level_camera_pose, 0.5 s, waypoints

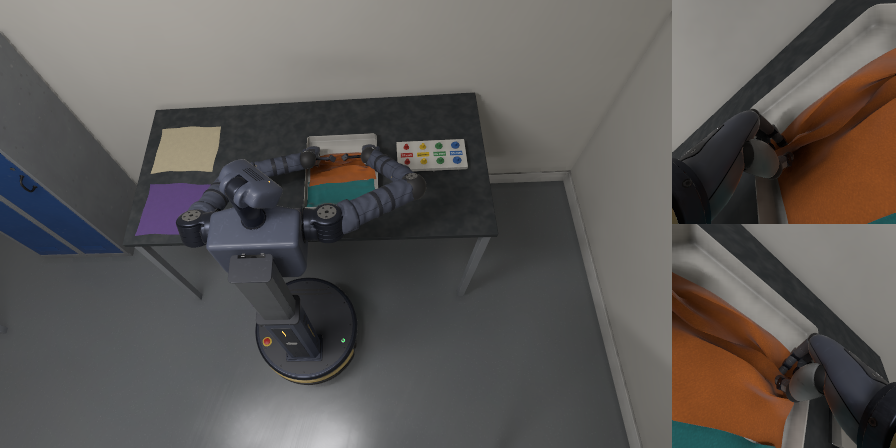R -20 1716 1195, 0 100 1, 1 -1 100, 0, tips 15 40 123, 16 55 123, 6 43 71, -10 41 63, -22 40 57. L -244 1716 1205, 0 100 5, -2 5 -100, 0, tips 16 -39 123, 17 -53 124, 6 -44 71, -10 -41 63, -21 -40 57. Base. Camera 1734, -8 88 46, 100 9 0
R495929549500600501501499600000t500500500i500500500m500500500r500500500l500500500 L439929551500600505498505400000t500500500i500500500m500500500r500500500l500500500 B500500500

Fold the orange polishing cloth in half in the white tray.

Rt502517493i502484493m500500494r500500496l501501497 L439929551500600504498504400000t502481493i503515494m500500494r500500495l500499496
